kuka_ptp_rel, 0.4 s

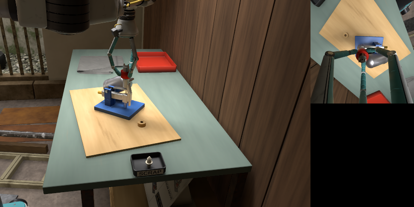R joints 86 14 -84 65 -96 93 121, 606 28 187, 0 0 -100, -33 94 0, 35, tips 0 -24 198, 23 8 199, -19 16 198. Torso joints 455. Camera 403 -923 562, 29 84 -46, 95 -30 5

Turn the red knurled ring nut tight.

PTP_REL {A1 -0.02, A2 -0.10, A3 -0.02, A4 -0.15, A5 -0.01, A6 -0.01, A7 -0.04}
GRIP(35.2)
SET_thumb({thumb_x 0.0, thumb_y -20.8, thumb_z 6.0})
SET_index({index_x 32.4, index_y 5.2, index_z 10.5})
SET_middle({middle_x -22.3, middle_y 23.6, middle_z 10.3})
